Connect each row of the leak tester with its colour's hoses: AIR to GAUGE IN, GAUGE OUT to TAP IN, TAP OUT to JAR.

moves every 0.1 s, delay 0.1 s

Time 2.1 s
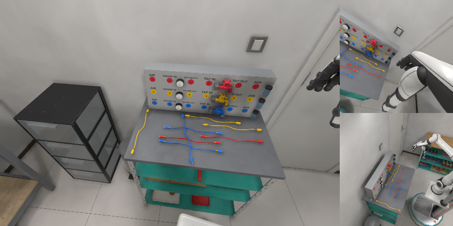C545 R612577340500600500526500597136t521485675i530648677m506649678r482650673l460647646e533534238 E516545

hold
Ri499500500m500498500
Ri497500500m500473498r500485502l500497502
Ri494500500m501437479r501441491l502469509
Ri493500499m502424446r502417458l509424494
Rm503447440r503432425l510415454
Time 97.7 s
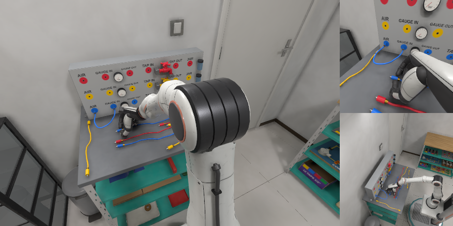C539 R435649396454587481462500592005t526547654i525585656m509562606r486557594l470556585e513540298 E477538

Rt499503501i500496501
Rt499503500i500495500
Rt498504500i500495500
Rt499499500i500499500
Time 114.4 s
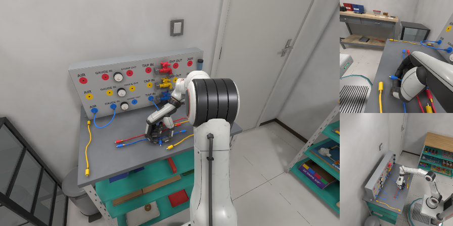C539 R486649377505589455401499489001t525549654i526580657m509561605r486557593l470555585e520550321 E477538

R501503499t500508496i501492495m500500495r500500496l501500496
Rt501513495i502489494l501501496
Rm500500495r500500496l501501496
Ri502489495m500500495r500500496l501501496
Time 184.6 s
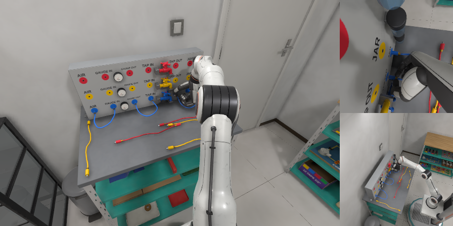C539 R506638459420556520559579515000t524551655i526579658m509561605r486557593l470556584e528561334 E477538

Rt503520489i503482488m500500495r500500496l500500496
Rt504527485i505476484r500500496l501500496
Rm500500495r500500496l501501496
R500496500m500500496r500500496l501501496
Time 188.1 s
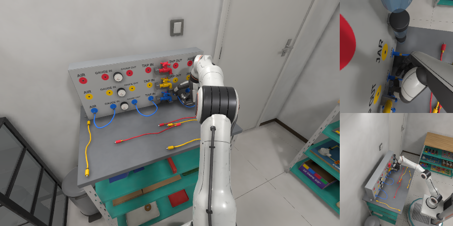C539 R506638460419556519559579515002t524550654i525586657m509561603r486557594l469556582e529562335 E477538

R521481490i500498499
R527477485t499495500i500501499l501499501
R525476473t498497499i499505499l500499501
R520476462t498499499i499506499
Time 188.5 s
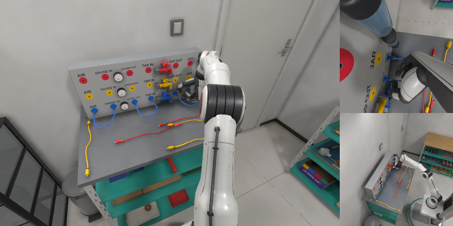C539 R516629456420556520559579515009t526543655i525586656m509561605r486557594l470556584e532557328 E477538

R517476457
R516478458i500501500
R509487474i500499501
R503496490
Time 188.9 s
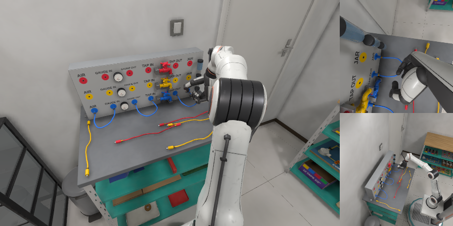C539 R523620439420556521559579515012t524543654i525591656m509562605r486557594l469555584e532547315 E477538

hold
hold
R499499499 B500501500
B504509500
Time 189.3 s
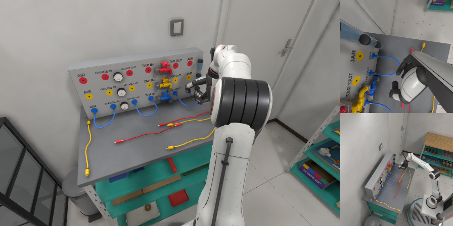C539 R523620438420556520559579515011t524543654i525590657m509562605r486557594l469555584e532547315 E477538

B510521500
B514531500
B514531500
B509520500
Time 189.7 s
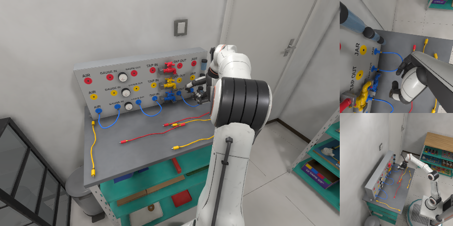C539 R523620438420556519559579515011t524543654i525590657m509562605r486557594l469555584e531547315 E477538

hold
hold
hold
hold
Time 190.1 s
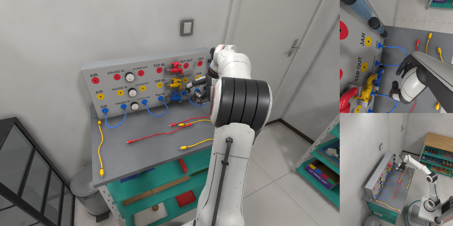C539 R523620438420556520559579515011t524543654i525590657m509562605r486557594l469555584e532547315 E477538

hold
hold
hold
R487499493502493500500
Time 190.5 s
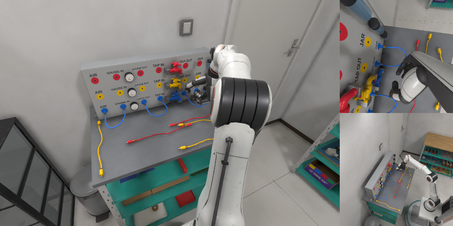C539 R523620438420556520559579515011t524543654i525590657m509562605r486557594l469555584e532547315 E477538

R473500486505486501500
R461501480507479501500
R454501476508475502500
R449500474509471502500
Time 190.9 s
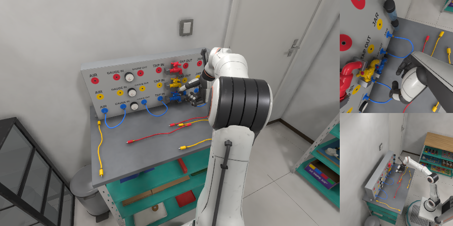C539 R508620430416554501550578538011t524543654i525590657m509562605r486557594l469555584e529544310 E477538

R448501471509470503500
R450501469509469503500
R454501469509469504500
R456501469510469505500
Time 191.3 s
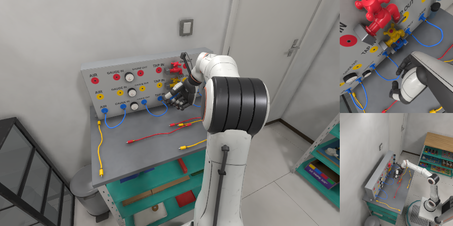C539 R486621416420553470523572566011t524543654i525590657m509562605r486557594l469555584e525543308 E477538

R457501468510469505500
R460501469509470505500
R461501469509470506500
R463502469510469507500
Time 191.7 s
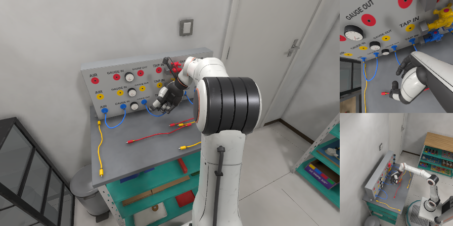C539 R469622401437554444484561578011t524543654i525590657m509562605r486557594l469555584e522543308 E477538

R465502469510470507500
R468503469510470508500
R470504468510470508500
R473505467510470508500
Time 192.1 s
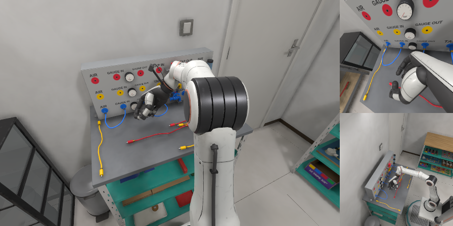C539 R456624386460559430444545569011t524543654i525590657m509562605r486557594l469555584e518544311 E477538

R475506466510471508500
R477507465510471509500
R478507465510471509500
R479507465510471509500
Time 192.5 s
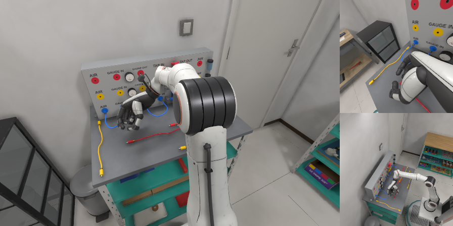C539 R447628371484567428414527543011t524543654i525590657m509562605r486557594l469555584e513545311 E477538

R479507464510471509500
R478508465510471509500
R477509466510471509500
R478509469509473508500
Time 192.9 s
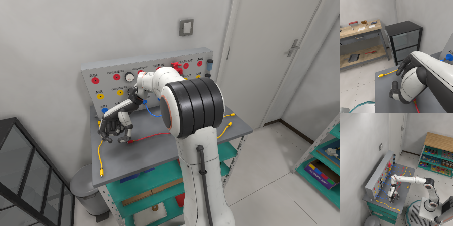C539 R439632357505578438401510505011t524543654i525590657m509562605r486557594l469555584e507545310 E477538

R479509471508475508500
R482509476506479507500
R486510481505484505500
R490510488504489504500
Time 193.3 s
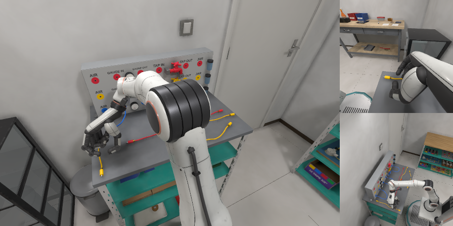C539 R431637347516585450404502473011t524543654i525590657m509562605r486557594l469555584e501546309 E477538

R495509493502493502500
R498506496
R500502498500500501500
R501500500500500501500
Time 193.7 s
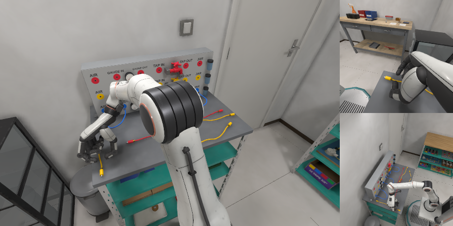C539 R429640345517586453406500467011t524543654i525590657m509562605r486557594l469555584e499547310 E477538

R502499500
hold
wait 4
R502499500
hold
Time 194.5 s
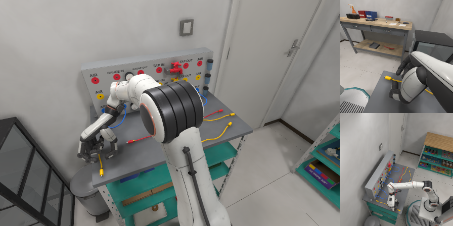C539 R429640345517586453406500467011t524543654i525590657m509562605r486557594l469555584e499547310 E477538

hold
hold
R501503492
R502508484501499500500
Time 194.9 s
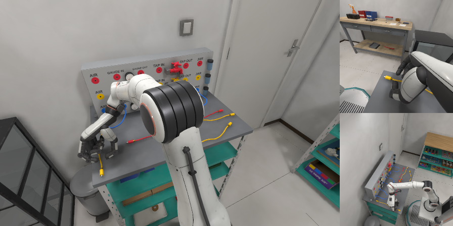C539 R430641344517586453406500467011t524543654i525590657m509562605r486557594l469555584e499547309 E477538

R502509481
R501509483501498501500
R501511487
R501511493
